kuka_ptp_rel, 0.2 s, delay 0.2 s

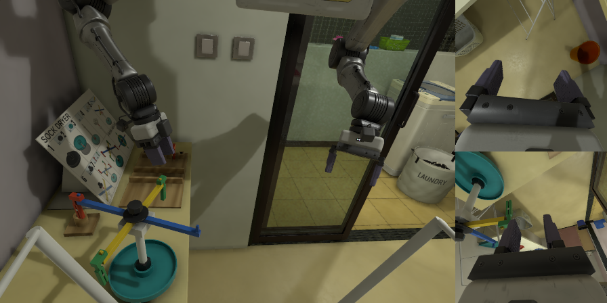R joints -1 66 -54 119 49 -47 -40, 233 -288 257, 3 33 -94, -100 5 -1, 43. L joints -46 -6 0 131 7 -56 146, 196 198 274, 48 -12 -87, -42 -90 -11, 94. Torso joints 758. Base. Camera 777 -31 645, -84 -13 -53, -20 98 8

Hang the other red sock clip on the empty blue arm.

R: PTP_REL {A1 -5.45, A2 1.72, A3 -1.62, A4 -1.47, A5 -5.13, A6 6.34, A7 0.15}
